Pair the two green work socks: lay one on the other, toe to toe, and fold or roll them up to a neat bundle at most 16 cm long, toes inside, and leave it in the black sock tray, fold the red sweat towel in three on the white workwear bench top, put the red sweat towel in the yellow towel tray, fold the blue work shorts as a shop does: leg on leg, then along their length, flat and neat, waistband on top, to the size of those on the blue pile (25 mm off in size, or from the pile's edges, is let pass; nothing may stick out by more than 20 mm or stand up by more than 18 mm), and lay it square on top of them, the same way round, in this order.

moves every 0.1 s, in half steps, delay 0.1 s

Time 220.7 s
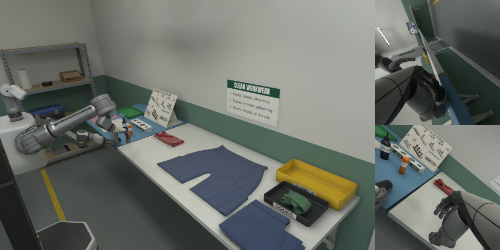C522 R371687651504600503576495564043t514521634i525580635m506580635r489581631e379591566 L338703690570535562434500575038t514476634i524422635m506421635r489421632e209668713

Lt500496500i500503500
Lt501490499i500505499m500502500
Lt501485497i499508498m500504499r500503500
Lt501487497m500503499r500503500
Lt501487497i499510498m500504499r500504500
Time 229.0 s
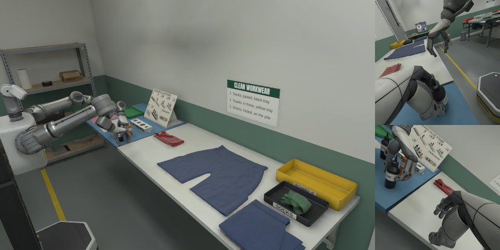C522 R371687651504600503576495564043t514521634i525580635m506580635r489581631e379591566 L352693703474594477434500575032t515472634i525424636m507424635r489429631e275617707

Lt498487497
Lt498487497
Lt498487497
Lt498487497
Lt498487497
Lt499492498i499506499m500501500
L496498498t500499500i500501500
Lt500501500i500499500m500499500r500499500
hold
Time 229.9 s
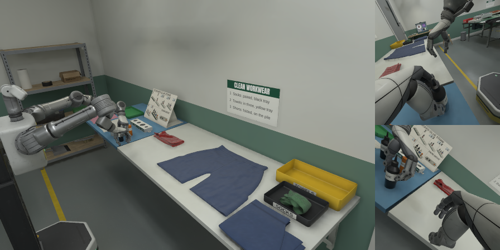C522 R371687651504600503576495564043t514521634i525580635m506580635r489581631e379591566 L352693703474594477434500575033t515473634i525423636m507424635r489429631e275617707

Lt500501500i500499500m500499500r500498500
Lt500501500i500499500m500499500r500498500
Lt500502500i500499500m500498500r500498500
L498498498t500501500
Lt500502500i500499500m500498500r500498500
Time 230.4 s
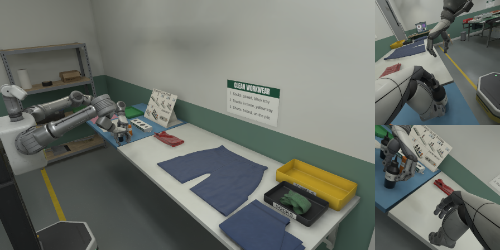C522 R371687651504600503576495564043t514521634i525580635m506580635r489581631e379591566 L352693703474594477434500575038t514475634i525421636m507421635r489426632e275617707

Lt499505500i500497500m500496500r500492500
Lm500497500
Lm499499500
hold
hold
Lt500502500i500498499m500498500r500498500
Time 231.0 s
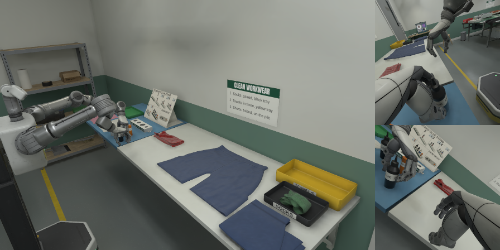C522 R371687651504600503576495564043t514521634i525580635m506580635r489581631e379591566 L352693703474594477434500575045t514480634i525419636m506418635r489418632e275617707

Lt499504500i500496499m500496500r500496500
Li500496500
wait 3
Lt500502500i500498500m500498500r500498500
Lt499505500i500496500m500495500r500495500
Lm500496500
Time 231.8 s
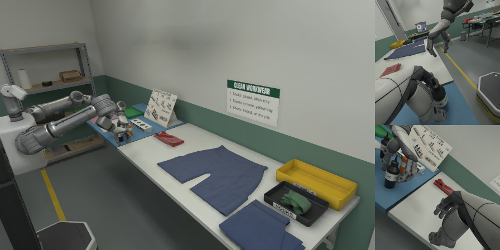C522 R371687651504600503576495564043t514521634i525580635m506580635r489581631e379591566 L352693703474594477434500575057t513485634i525412636m506412635r489412632e275617707

hold
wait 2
Lt500502500i500497500m500497500r500498500
Lt499504500i500495500m500495500r500496500
hold
hold
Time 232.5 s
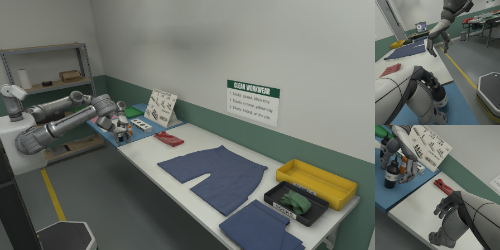C522 R371687651504600503576495564043t514521634i525580635m506580635r489581631e379591566 L352693703474594477434500575069t512491634i525406636m506406635r489406632e275617707

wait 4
L498496498
L498492498
L498482498e500508500
L498472496e498506502
L498462498
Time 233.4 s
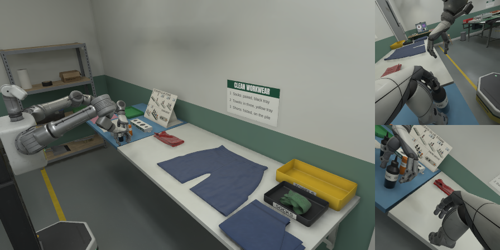C522 R371687651504600503576495564043t514521634i525580635m506580635r489581631e379591566 L352690704474594477434500575070t512492634i525406636m506406635r489406632e274616708

L498454498
L498448498
L498448496
L498446496
L496446496502498498500
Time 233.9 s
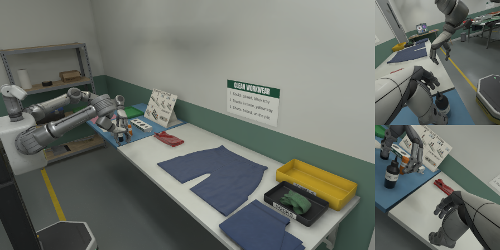C522 R371687651504600503576495564043t514521634i525580635m506580635r489581631e379591566 L352678703474594477434500575070t512492634i525406636m506406635r489406632e272609708

L494446496504498494500
L492446495507496492500
L494448494509496491500
L494454494511496489500
L494462494509498491500
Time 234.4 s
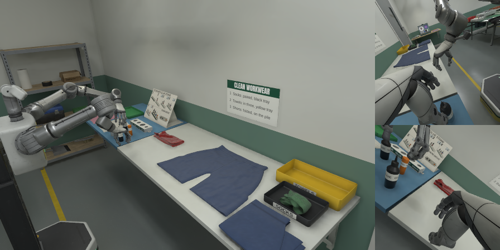C522 R371687651504600503576495564043t514521634i525580635m506580635r489581631e379591566 L351666703482597483432500573070t512492634i525406636m506406635r489406632e265598710

L494472494506498494500
L496484496504498496500
hold
hold
hold
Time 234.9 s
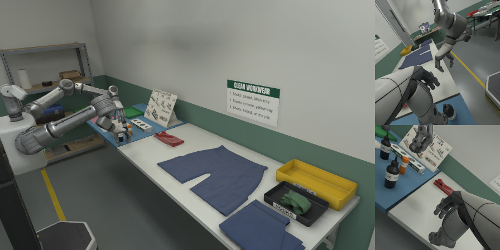C522 R371687651504600503576495564043t514521634i525580635m506580635r489581631e379591566 L351662703485598486431500572070t512492634i525406636m506406635r489406632e262594710

hold
hold
L498498496
L496498496
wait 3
B501499500
B506497500
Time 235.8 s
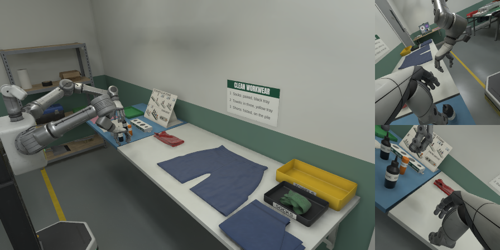C522 R371687651504600503576495564043t514521634i525580635m506580635r489581631e379591566 L350662703485598486431500572070t512492634i525406636m506406635r489406632e261594710

B514494500
B523490500
B531485500
B538482500
L502498496 B543480500
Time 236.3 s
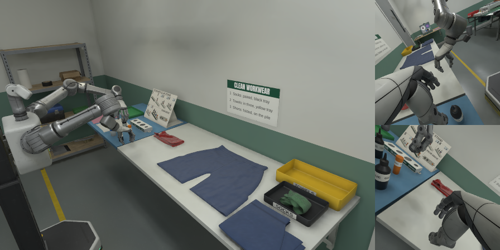C522 R382687654505600503576495564043t514521634i525580635m506580635r489581631e393591569 L361662705485598486431500572070t512492634i525406636m506406635r489406632e275595713

B547478500
B550476500
B551476500
B551477499
B549477499
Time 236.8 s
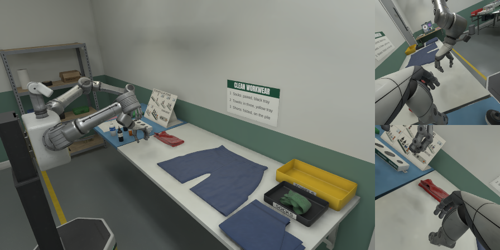C522 R409687660504600503576495564043t514521634i525580635m506580635r489581631e420591575 L389662711485598486431500572070t512492634i525406636m506406635r489406632e302594719

B546478500
B541481500
B534484500
B527487500
B519491500
